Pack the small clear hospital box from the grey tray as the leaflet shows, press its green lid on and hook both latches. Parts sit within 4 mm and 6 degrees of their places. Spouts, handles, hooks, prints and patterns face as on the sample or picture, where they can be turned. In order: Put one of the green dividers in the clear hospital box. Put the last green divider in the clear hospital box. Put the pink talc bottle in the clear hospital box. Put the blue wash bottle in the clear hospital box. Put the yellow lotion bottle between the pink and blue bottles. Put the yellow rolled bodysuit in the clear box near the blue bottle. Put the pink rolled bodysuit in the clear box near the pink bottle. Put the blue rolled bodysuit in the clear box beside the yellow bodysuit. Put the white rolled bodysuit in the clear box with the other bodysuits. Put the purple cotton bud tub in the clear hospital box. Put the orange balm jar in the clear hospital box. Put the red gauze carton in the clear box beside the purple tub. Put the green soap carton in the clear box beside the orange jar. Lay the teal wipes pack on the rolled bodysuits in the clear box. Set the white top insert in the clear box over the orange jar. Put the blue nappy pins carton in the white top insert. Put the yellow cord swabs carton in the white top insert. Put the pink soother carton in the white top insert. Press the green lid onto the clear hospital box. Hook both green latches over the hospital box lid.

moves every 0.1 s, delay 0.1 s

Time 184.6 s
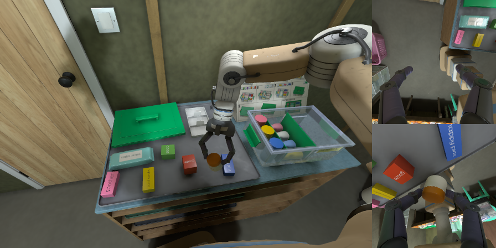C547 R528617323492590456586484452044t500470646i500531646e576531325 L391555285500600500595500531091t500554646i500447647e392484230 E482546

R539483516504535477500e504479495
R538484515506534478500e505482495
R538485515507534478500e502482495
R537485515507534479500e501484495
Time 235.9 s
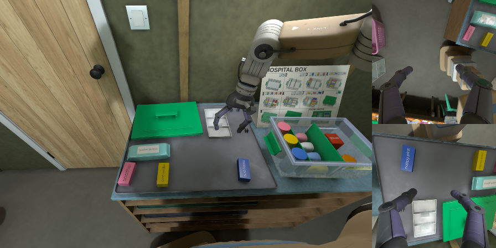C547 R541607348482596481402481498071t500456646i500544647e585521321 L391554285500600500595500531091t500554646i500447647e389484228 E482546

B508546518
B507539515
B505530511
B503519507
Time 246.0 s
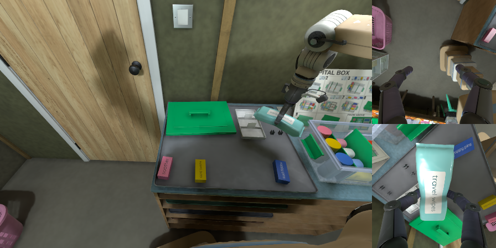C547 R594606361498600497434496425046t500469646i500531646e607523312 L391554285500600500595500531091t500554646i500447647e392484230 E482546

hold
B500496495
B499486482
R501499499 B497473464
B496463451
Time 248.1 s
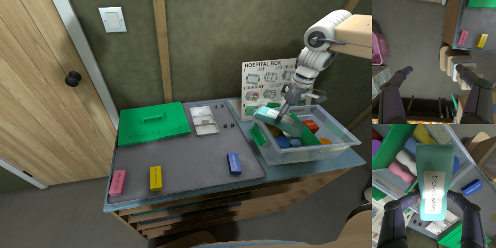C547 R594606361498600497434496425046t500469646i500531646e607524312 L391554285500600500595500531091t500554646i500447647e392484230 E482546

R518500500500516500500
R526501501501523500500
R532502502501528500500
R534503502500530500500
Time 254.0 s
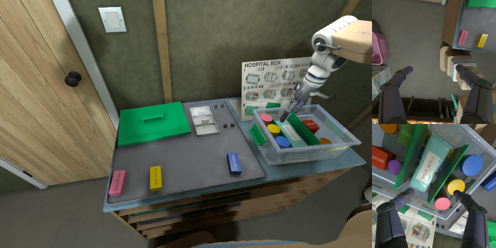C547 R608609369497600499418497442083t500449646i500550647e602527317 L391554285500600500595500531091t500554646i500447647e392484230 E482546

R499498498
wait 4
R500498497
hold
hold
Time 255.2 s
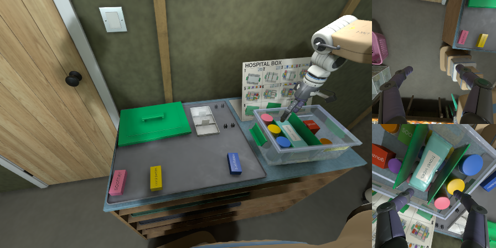C547 R609609369497600499419497442083t500449646i500550647e602527316 L391554285500600500595500531091t500554646i500447647e392484230 E482546

B492490538
B489487548
B487484558
B485482567
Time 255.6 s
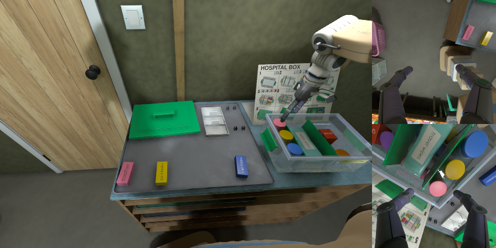C547 R609609368497600499419497442083t500449646i500550647e603527314 L391554285500600500595500531091t500554646i500447647e391484233 E482546

B484481570
B483479575
B484480574
B484480573
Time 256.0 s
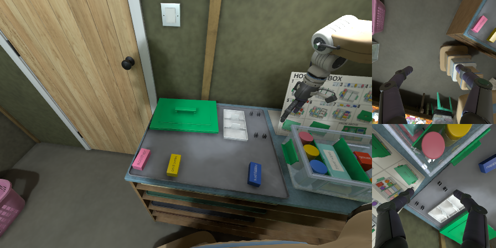C547 R609609369497600499419497442083t500449646i500550647e603527314 L391554285500600500595500531091t500554646i500447647e391484234 E482546

B485481568
B487483561
B488486553
B490489542
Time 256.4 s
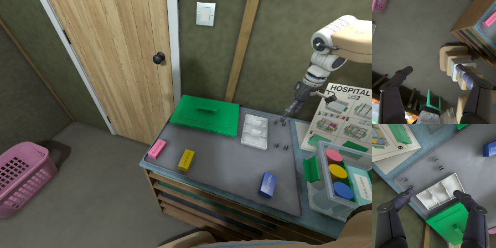C547 R608609369497600499419497442083t500449646i500550647e601527317 L391554285500600500595500531091t500554646i500447647e391485230 E482546

B493492530
B497496516
hold
hold
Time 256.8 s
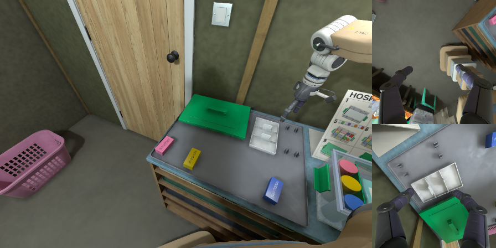C547 R608609369497600499419497442083t500449646i500550647e601527317 L391554286500600500595500531091t500554646i500447647e391485230 E482546

hold
hold
R498502498500497500500
R495506500500494500500
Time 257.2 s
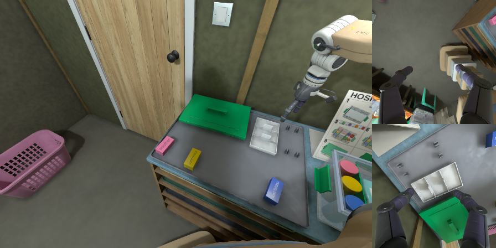C547 R608609369497600499420497441083t500449646i500550647e601527317 L391554285500600500595500531091t500554646i500447647e392484230 E482546

R491514502501489499500
R488520503501484499500
R486524505501481499500
R486526506501479499500e485521510
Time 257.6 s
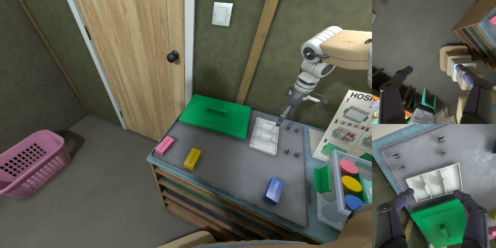C547 R604618371499600499435498424083t500449646i500550647e598532319 L391554285500600500595500531091t500554646i500447647e392484230 E482546

R488522504501482499500e486520508
R490517503501486499500e488514506
R493510502501491500500e491509504
R496506500501494500500e493509502
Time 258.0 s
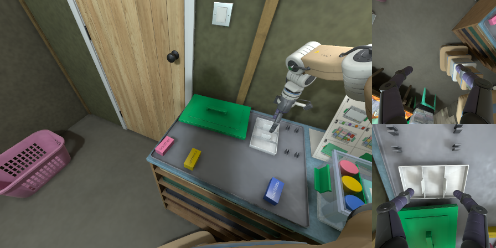C547 R600626373500600499453499412083t500449646i500550647e594537321 L391554285500600500595500531091t500554646i500447647e392484230 E482546

R498502499e495507502
R499501498500499500500e494504502
Re495503502
hold
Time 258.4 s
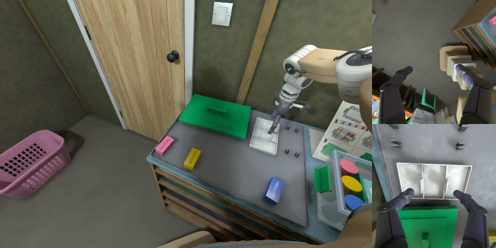C547 R599628374500600500456499410083t500449646i500550647e593539321 L391554285500600500595500531091t500554646i500447647e392484230 E482546

hold
hold
R499503498501500500500
R498509498
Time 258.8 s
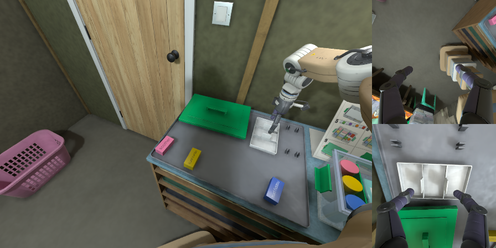C547 R599628374500600500456500410083t500449646i500550647e594539321 L391553285500600500595500531091t500554646i500447647e392484230 E482546

R499514498
R500517498
R499514498
R499509498
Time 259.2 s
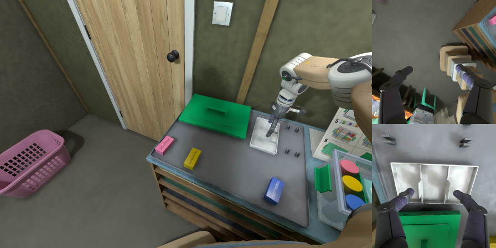C547 R599635374500600500456500410083t500449646i500550647e593543322 L391554285500600500595500531091t500554646i500447647e392484230 E482546

R500505498
R500502498
hold
hold
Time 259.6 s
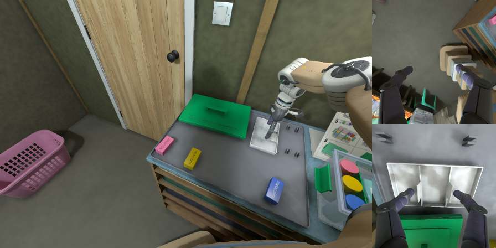C547 R599638374500600500456500410083t500449646i500550647e591546322 L391554285500600500595500531091t500554646i500447647e392484230 E482546

Rt500507500i500495500
hold
hold
Rt500502500i500495500
Ri500495500
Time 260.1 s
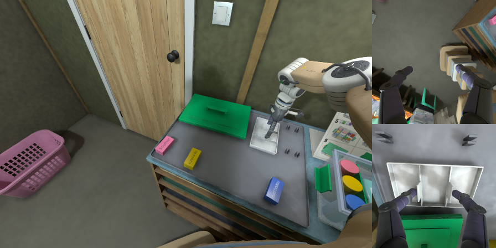C547 R599637374500600500456500410072t500456646i500545647e591546322 L391554285500600500595500531091t500554646i500447647e392484230 E482546

Ri500495500
Rt500504500i500495500
Ri500501500
Rt500502500i500496500
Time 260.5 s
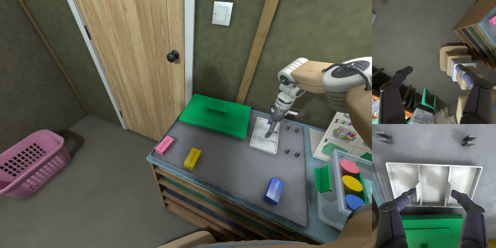C547 R599637374500600500456500410068t500457646i500542647e592546322 L391554285500600500595500531091t500554646i500447647e392484230 E482546

Rt500508499i500486498
Rt500514498i500475495
Rt500517497i500473494
Rt500519497i500472494
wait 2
R499493497
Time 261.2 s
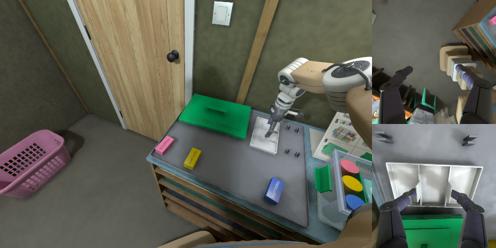C547 R599638374500600500456500410065t500458646i500540646e592546322 L391554285500600500595500531091t500554646i500447647e392484230 E482546

R498487496
R496479489
R491471480
R486465470500499500500
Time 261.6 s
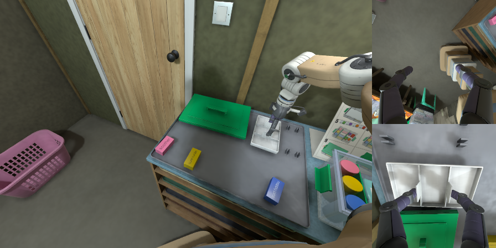C547 R597630370500600501456501410065t500458646i500540646e600538318 L391554285500600500595500531091t500554646i500447647e392484229 E482546

R481462462
R479461457499499500500e529478478
R477462455499499500500e520476481
R479466459499499500500e513476484
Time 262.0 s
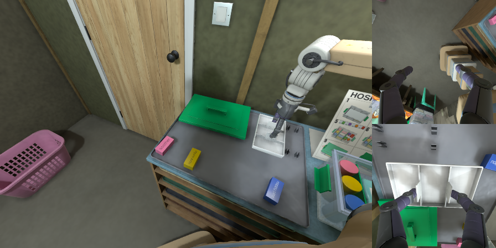C547 R588614353500600502458502409065t500458646i500540646e614529308 L391554285500600500595500531091t500554646i500447647e392484230 E482546

R483471464e508482488
R486475470e505486491
R488481477e501488495
R492487483e498490498
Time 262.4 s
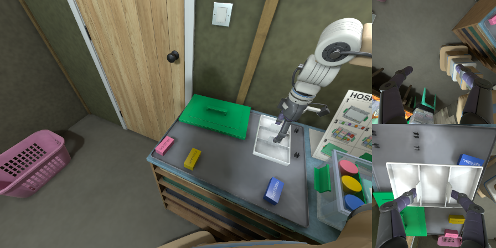C547 R582604341500600502458502409065t500458646i500540646e618522303 L391554285500600500595500531091t500554646i500447647e392484230 E482546

R495491488e499494499
R497495493499499500500
R498496496
hold
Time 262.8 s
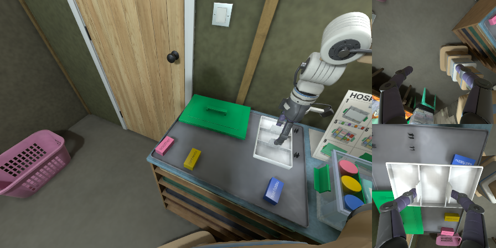C547 R581602338500600501459501409065t500458646i500540646e618521302 L391554285500600500595500531091t500554646i500447647e392485230 E482546

hold
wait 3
R500499499
R500499500
hold
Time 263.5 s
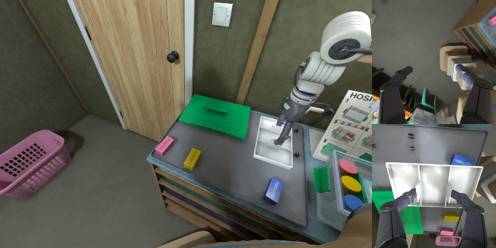C547 R581602338500600501459501409065t500458646i500540646e618521302 L391554285500600500595500531091t500554646i500447647e392485230 E482546

hold
hold
B499499500
B496495499
R500498498 B491490498
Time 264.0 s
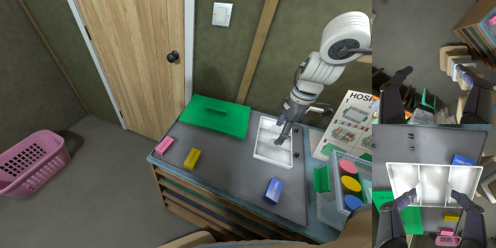C547 R581602338500600500459501409065t500458646i500540646e619521302 L391555285500600500595500531091t500554646i500447647e392485230 E482546

B486484497
B481479496
B477474495
B473470494
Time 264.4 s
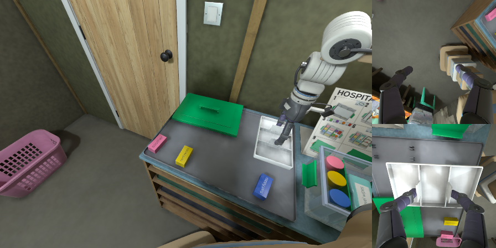C547 R581602337500600501459501409065t500458646i500540646e619521302 L391554285500600500595500531091t500554646i500447647e392485230 E482546

B470466493
B467463493
B464460492
B463458492
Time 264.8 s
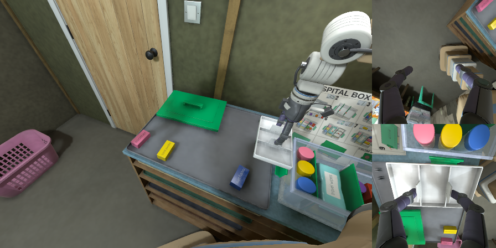C547 R581602338500600501459501409065t500458646i500540646e619521302 L391554285500600500595500531091t500554646i500447647e392485230 E482546

B461456491
B460455491
B460456491
B461457491
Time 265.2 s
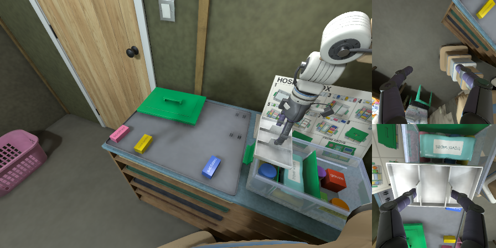C547 R581602338500600501459501409065t500458646i500540646e618521302 L391554285500600500595500531091t500554646i500447647e391485230 E482546

B462457491
B465460492
B466461493
B468464493
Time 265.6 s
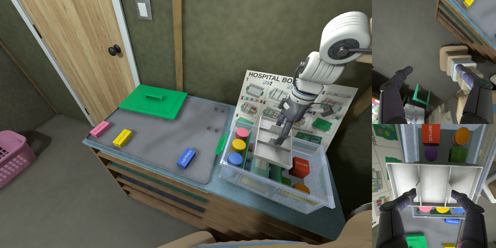C547 R581602338500600501459501409065t500458646i500540646e618521303 L391554286500600500595500531091t500554646i500447647e391485230 E482546

B472468494
B476473495
B480478495
B485483496
